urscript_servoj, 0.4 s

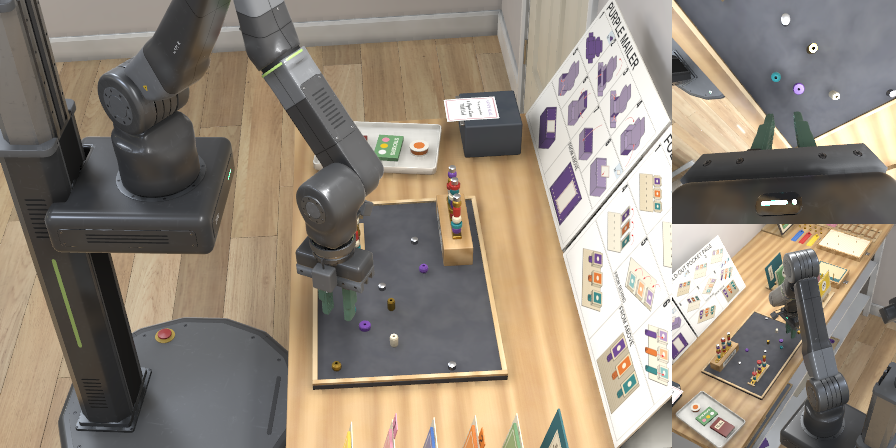R joints 35 47 92 0 41 -103, 417 -326 72, 0 1 -100, 93 -38 0, 27. Torso joints 488. Camera 597 -1517 1244, -11 76 -64, 99 9 -6
servoj([0.6069, 0.8135, 1.6052, 0.0083, 0.7231, -1.7991])
rq_move(191)
set_torso([0.488])

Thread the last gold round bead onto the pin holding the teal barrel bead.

servoj([0.7091, 0.9129, 1.4528, -0.0071, 0.7752, -1.9207])
